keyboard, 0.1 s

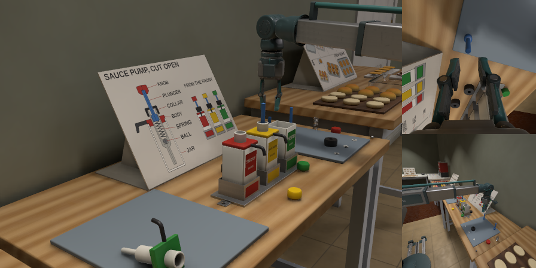R 205 301 1268, 1 100 0, 95 -1 -30, 29. Base. Camera 425, 0 29 96, 100 1 0

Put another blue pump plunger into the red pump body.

> f1 w1
